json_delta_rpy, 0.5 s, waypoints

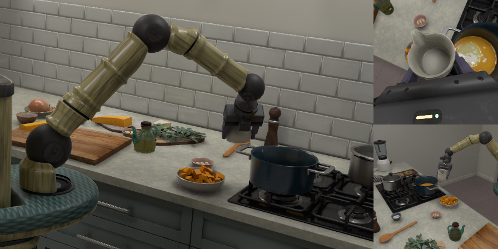R 648 -40 1102, 33 53 -78, 88 -48 5, 77. Camera -531 -1431 1595, 56 79 -25, 83 -56 9

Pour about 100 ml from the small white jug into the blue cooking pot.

{"arm": {"position": {"x": -67.8, "y": 105.4, "z": -14.6}, "rotation": {"roll": 6.9, "pitch": -0.2, "yaw": 7.4}, "grip": 0.61}}
